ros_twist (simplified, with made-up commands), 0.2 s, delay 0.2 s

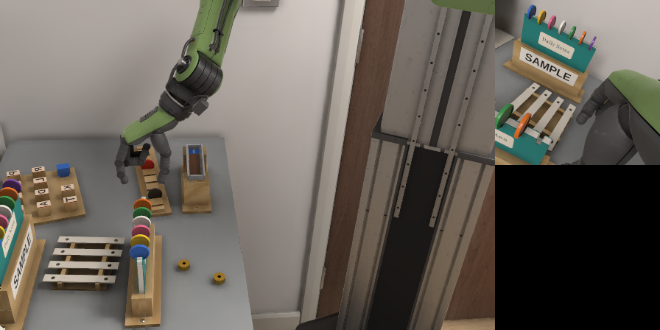R 310 -492 155, 19 7 -98, 50 -87 3, 34, tips 15 13 124, 15 81 125, 6 43 74, -10 40 66. Base. Camera 1094 18 787, -78 -30 -54, -38 92 5

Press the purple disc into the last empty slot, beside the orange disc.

twist: {linear: {x: -0.002, y: 0.000, z: 0.001}, angular: {x: 0.00, y: 0.00, z: 0.00}}
gripper: {position: 0.035}
thumb: {thumb_x: 0.000, thumb_y: 0.000, thumb_z: 0.000}
index: {index_x: 0.000, index_y: 0.000, index_z: 0.000}
middle: {middle_x: 0.000, middle_y: 0.000, middle_z: 0.000}
ring: {ring_x: 0.000, ring_y: 0.000, ring_z: 0.000}
cmd_vel: {linear: {x: 0.000, y: 0.000}, angular: {z: 0.00}}
